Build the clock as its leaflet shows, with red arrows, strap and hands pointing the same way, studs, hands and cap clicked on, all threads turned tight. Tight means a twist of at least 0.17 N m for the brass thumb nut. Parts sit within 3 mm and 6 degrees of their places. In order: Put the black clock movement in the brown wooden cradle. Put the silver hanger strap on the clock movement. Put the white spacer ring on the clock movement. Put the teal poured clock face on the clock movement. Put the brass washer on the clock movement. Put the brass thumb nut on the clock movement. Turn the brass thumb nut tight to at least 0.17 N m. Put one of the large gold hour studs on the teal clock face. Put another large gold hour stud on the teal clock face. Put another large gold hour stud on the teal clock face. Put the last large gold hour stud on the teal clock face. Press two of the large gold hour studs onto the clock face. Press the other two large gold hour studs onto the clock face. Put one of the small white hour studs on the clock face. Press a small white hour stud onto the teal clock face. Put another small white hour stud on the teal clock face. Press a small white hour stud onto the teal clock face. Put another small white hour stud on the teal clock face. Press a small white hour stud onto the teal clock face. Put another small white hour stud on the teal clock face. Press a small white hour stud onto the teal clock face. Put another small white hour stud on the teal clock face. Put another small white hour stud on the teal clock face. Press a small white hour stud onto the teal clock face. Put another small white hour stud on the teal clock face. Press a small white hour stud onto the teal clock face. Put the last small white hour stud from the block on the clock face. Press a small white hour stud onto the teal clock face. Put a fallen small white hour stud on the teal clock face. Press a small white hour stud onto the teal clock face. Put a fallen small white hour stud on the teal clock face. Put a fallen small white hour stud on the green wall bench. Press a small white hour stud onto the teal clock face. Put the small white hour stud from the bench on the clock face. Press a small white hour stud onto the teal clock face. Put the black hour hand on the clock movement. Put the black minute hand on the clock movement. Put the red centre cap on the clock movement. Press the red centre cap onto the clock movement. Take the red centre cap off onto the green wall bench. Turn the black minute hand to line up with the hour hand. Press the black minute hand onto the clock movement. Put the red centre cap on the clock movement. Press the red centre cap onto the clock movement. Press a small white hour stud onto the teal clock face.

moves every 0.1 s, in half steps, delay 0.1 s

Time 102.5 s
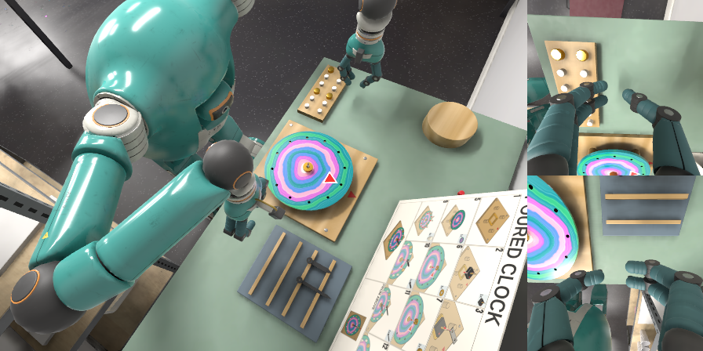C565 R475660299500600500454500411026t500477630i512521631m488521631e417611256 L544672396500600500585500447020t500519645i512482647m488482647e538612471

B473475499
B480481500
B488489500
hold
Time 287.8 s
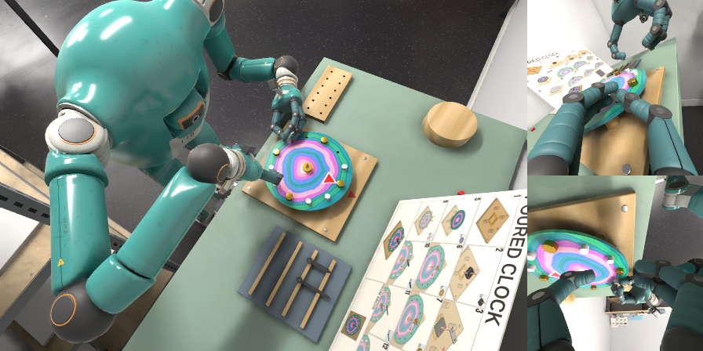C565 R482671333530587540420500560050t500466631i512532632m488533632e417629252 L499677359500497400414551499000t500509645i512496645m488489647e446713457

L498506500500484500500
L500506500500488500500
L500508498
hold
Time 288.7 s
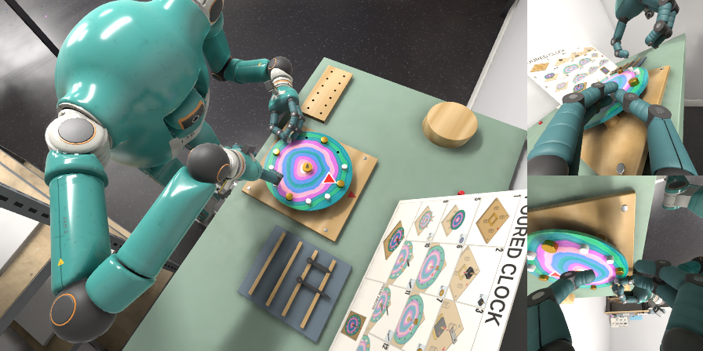C565 R482671333530587540420500560050t500466631i512532632m488533632e418629252 L499677359507497400415551493000t500507644i512496645m488489647e441713456

L502504498510500500500
L502504498512500500500
L500504498512500500500
L500502498512500502500
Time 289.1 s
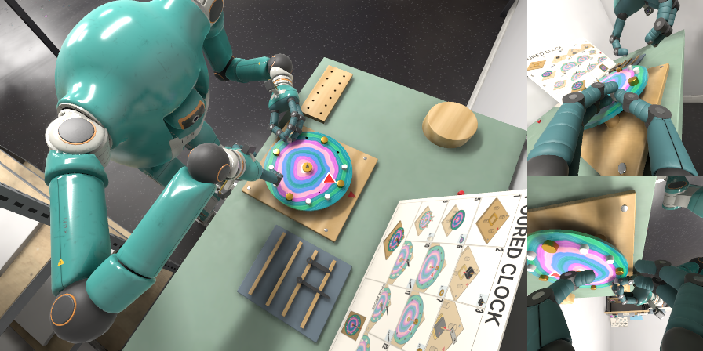C565 R482671333530587540420500560050t500466631i512532632m488533632e417629252 L499677359507502400414552495000t500508644i512496645m488489647e444713457

L500502498512500502500t500499500i500501500m500509497
L500502498510500500500
L500502498510500500500
hold
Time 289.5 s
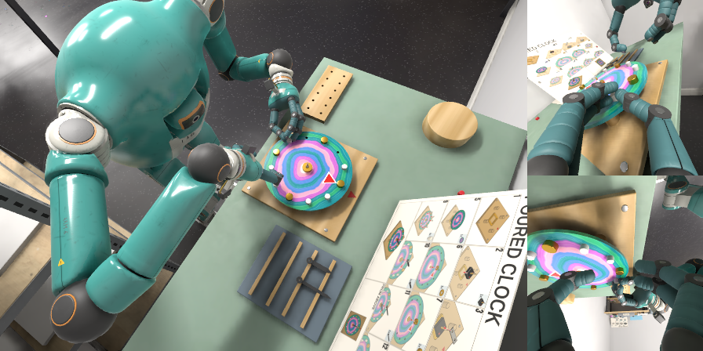C565 R483671333530587540420500560050t500466631i512532632m488533632e418629252 L499677359507510401414551499000t500508645i512496645m488489647e448713457

hold
hold
hold
hold
L500502498t500499500m500504499
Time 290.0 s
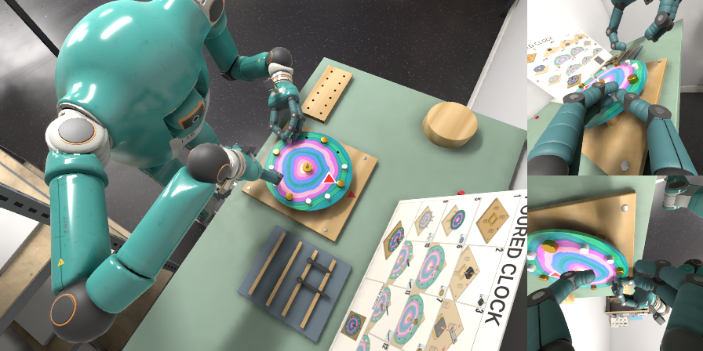C565 R483671333530587540420500560050t500466631i512532632m488533632e418629252 L499677359507513401414551500000t500509645i512497645m488490647e449713457

L500500498t500499500m500501500
Lt500502500i500498500m500499500
L498498498t500503500i500497500m500497500
Lt500505500i500495500m500496500
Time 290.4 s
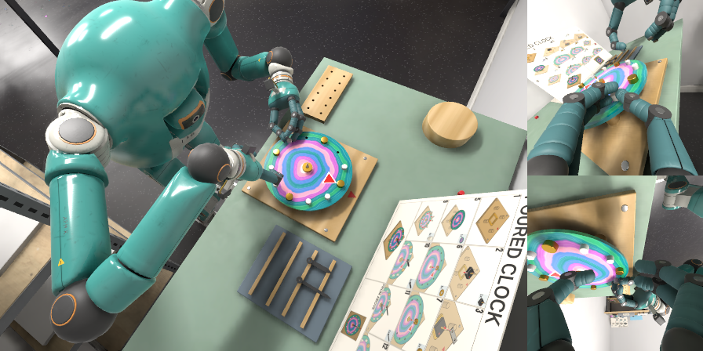C565 R483671333530587540420500560050t500466631i512532632m488533632e418629252 L499677359507513401414551500000t500509645i512496645m488488647e449713456

Lt500508500i500490501m500493500
Lt500509500i500490501m500495499
Lt500509500i500492501m500498499
Lt500508501
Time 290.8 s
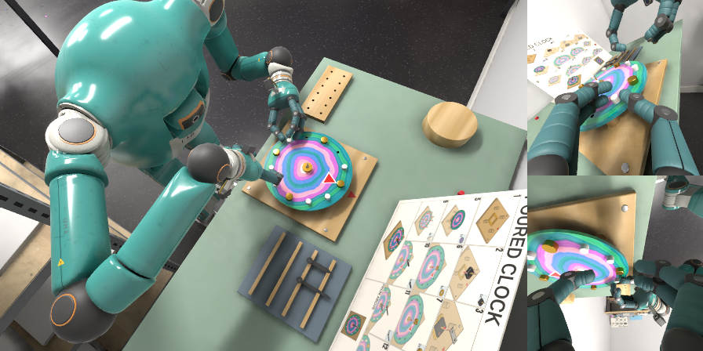C565 R483671333530587540420500560050t500466631i512532632m488533632e417629252 L499676359507513401414551500013t500515644i512487646m488483647e450713456

L500502500t500508501
Lt500507502i500499500
Lt500507502
Li500499500
Lt500506502
Rt500505499i500496499m500496499 L500502500502502500500
Rt500513499i500489499m500488499 L500492500502506500500t500506502
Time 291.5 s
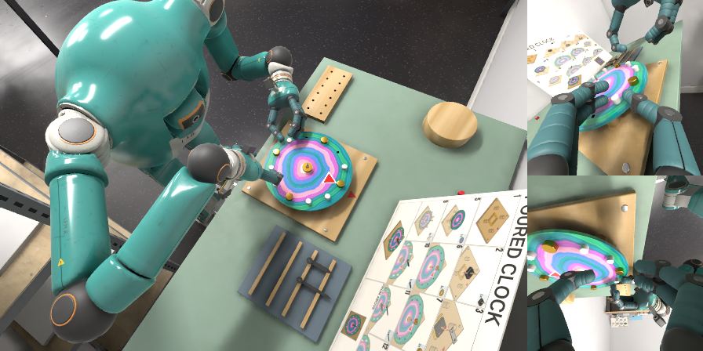C565 R483671333530587540420500560050t500466631i512532632m488533632e418629252 L499676359507513401414551500019t500519644i512483646m488483646e450713456

Ri500489499 L502480500504512500500t500505502
Rt500510499i500487499m500488499 L508470502512516498500t500499501
R502500500498496498500t500501499i500498499m500498499 L516464506522518496500t500495499
R508502506488478494500t500507496i500494497m500494497 L526464508538522493500t500495499
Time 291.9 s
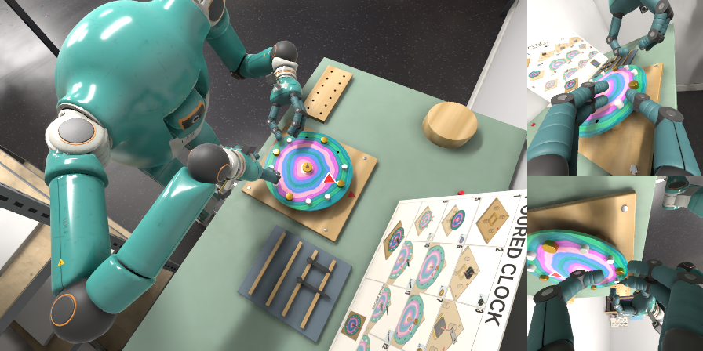C565 R482671333530587540420500560026t500478630i512521631m488521631e417629252 L499672359499517401414551509024t500524647i512483646m488483646e461712456

R512504514478458488500t500501500i500496500m500496500 L534466511548524493500
R518504518472446486500t500501501 L540466515552522497500
R518504520470438484500t500501502 L540466519556518503500t500499500
R518504520470436484500t500505498i500496498m500496498 L536474529554500515500
